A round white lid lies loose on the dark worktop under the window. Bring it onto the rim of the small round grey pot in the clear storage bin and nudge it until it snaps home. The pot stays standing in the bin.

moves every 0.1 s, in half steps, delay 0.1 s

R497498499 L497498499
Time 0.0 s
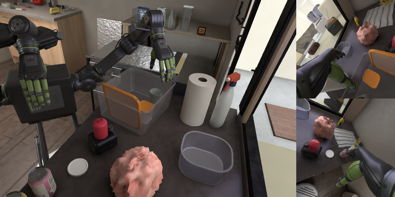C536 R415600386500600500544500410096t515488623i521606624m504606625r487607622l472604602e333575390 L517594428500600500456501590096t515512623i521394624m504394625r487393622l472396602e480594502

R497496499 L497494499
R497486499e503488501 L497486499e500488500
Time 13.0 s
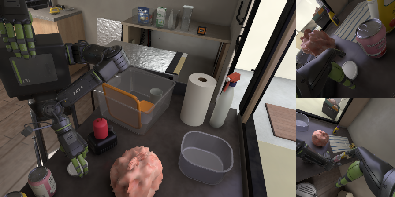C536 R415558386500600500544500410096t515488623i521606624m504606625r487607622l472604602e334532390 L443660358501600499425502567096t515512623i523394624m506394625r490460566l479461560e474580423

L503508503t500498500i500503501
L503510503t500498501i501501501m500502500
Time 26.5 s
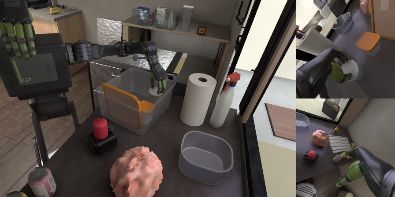C536 R415557386500600500544500410096t515488623i521606624m504606625r487607622l472604602e333532390 L521640466500600500439500579043t515482625i524425626m506424625r490460566l478461560e467618542

L500518500
L500522500501500502500
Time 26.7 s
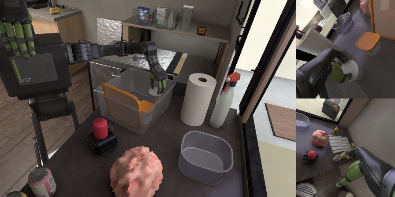C536 R415557386500600500544500410096t515488623i521606624m504606625r487607622l472604602e334532390 L521641466501600500439500580043t515482625i524425625m506424625r490460566l478461560e466618543

L500526500t501499500
L499530503i500498500
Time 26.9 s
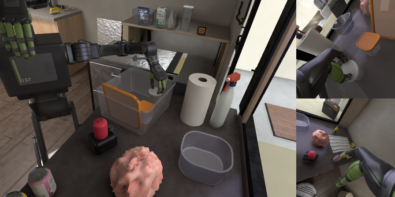C536 R415557387500600500544500410096t515488623i521606624m504606625r487607622l472604602e334532390 L521641466501600500439501580044t514483624i523426625m506424625r490460566l478461560e466617543

hold
Lt501498500i501498500
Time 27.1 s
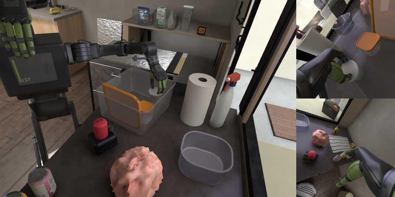C536 R414557387500600500544500410096t515488623i521606624m504606625r487607622l472604602e334532390 L521641466501600500439501580044t514483624i523425625m506424625r490460566l478461560e466617543

L501530502
Lm501501500
L500526500t501495500i500501500m500502500r500500499
L498510501t501488499i500505500m500505499r500500497l501499498
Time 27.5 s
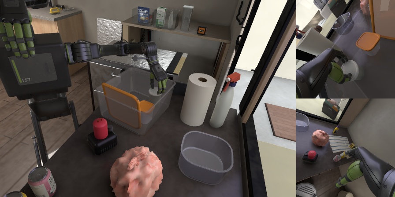C536 R414557387500600500544500410096t515488623i521606624m504606625r487607622l472604602e334532390 L521641466501600500439500580044t515483624i524425625m506424625r490460566l478461560e466617543

L498490501t502484498i499506500m500507499r500500498
L500460500t501494500i500501501m500499500
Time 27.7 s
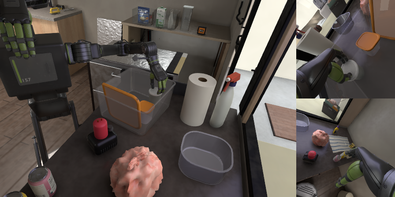C536 R415557387500600500544500410096t515488623i521606624m504606625r487607622l472604602e334532390 L521641466500600500439500580036t515477624i524426625m506427624r490460565l479461558e467617542

L496430500t500506501i500496501m500495501r500500501l500500501e521492487
L487414501t499526501i501480500m500480501r500500502e525492483
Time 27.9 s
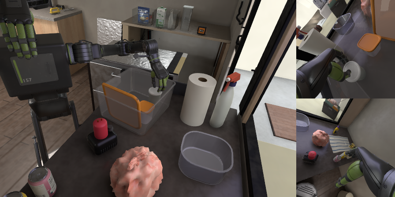C536 R416558387500600500544500410096t515488623i521606624m504606625r487607622l472604602e334532390 L522638466499600501439499580028t516471623i523429625m506428624r490460564l479460558e467616542

L480412504t500533501i500471500m500470501
L477422507t500531499i500476499m500473500l500500501
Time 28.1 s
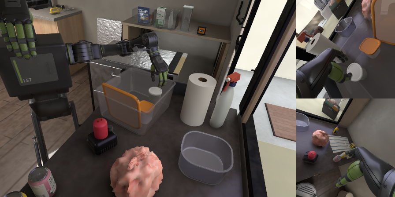C536 R415558386500600500544500410096t515488623i521606624m504606625r487607622l472604602e333533390 L521629466500600500439500580046t515481624i524421626m506420625r490460565l479461559e470615540

L473440509i500488498
L473458509i500496498
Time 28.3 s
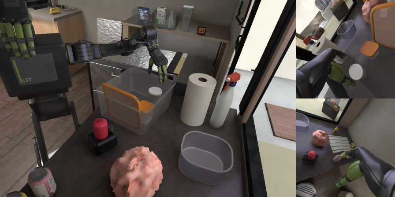C536 R415557386500600500544500410096t515488623i521606624m504606625r487607622l472604602e333533390 L518619467500600500440500580096t515508624i524399626m506396626r490460566l479461559e472614539

L477470507i500494498
L486484504500500500500
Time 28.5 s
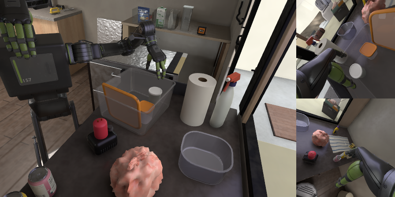C536 R415557386500600500544500410096t515488623i521606624m504606625r487607622l472604602e334532390 L515615469500600500440500580096t515512623i524400626m506394625r490460566l479461560e473613539

hold
hold
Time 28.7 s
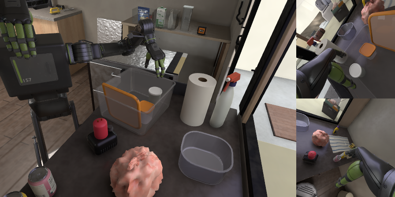C536 R415557386500600500544500410096t515488623i521606624m504606625r487607622l472604602e334532390 L514614469500600500440500580096t515512623i523397625m506394625r490460566l479461560e473613539

hold
L498498501
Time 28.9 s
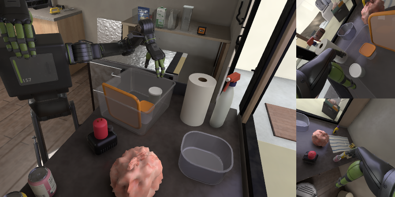C536 R415557386500600500544500410096t515488623i521606624m504606625r487607622l472604602e333533390 L514614469500600500440500580096t515512623i523396625m506394625r490460566l479461560e473613539

hold
hold
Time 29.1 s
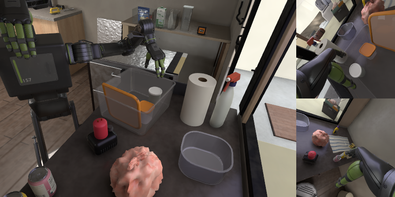C536 R415557386500600500544500410096t515488623i521606624m504606625r487607622l472604602e333533390 L514614469500600500440500580096t515512623i523396625m506394625r490460566l479461560e473613539

hold
hold
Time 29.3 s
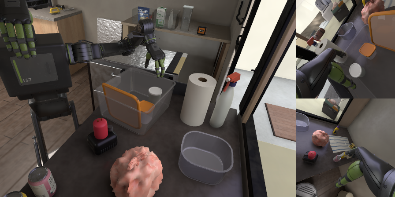C536 R415557386500600500544500410096t515488623i521606624m504606625r487607622l472604602e333533390 L514614469500600500440500580096t515512623i523396625m506394625r490460566l479461560e473613539

done
